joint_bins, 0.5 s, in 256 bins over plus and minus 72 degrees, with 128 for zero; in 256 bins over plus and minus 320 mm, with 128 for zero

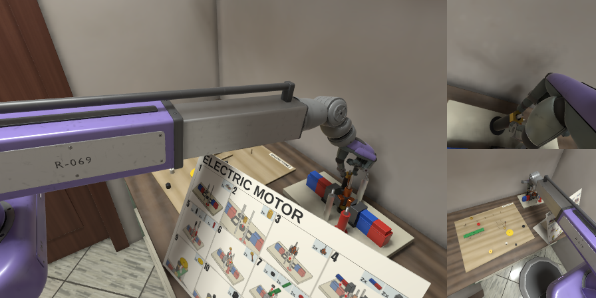R joints 5 83 242 -17 -50 25, 866 -105 101, -3 -3 -100, 91 -41 -1, 2, tips 15 32 122, 16 65 123, 7 32 70, -8 28 65, -17 31 56. Torso joints 696. Base. Camera 282 -422 584, 41 72 -57, 86 -51 -3

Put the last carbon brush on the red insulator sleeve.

128 128 128 128 128 128 39 128 124 128 128 131 129 128 129 133 128 128 131 127 128 132 128 128 128 128
